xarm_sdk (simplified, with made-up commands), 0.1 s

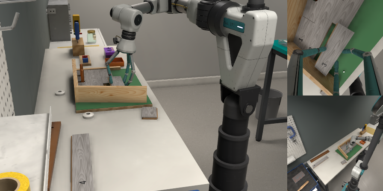R 342 -398 60, 17 -4 -98, -97 16 -18, 54, tips 0 -40 199, 24 19 198, -23 19 197. Base. Camera 783 961 614, -35 -85 -40, -93 37 1
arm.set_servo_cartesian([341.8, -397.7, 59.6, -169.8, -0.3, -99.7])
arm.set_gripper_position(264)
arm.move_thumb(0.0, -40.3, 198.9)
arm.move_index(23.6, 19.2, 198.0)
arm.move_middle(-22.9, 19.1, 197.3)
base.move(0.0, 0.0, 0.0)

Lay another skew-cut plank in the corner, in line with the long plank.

arm.set_servo_cartesian([342.9, -395.9, 55.3, -169.7, -0.3, -99.7])
arm.set_gripper_position(191)
arm.move_thumb(0.0, -26.7, 196.6)
arm.move_index(18.3, 10.4, 196.2)
arm.move_middle(-17.6, 10.5, 195.6)
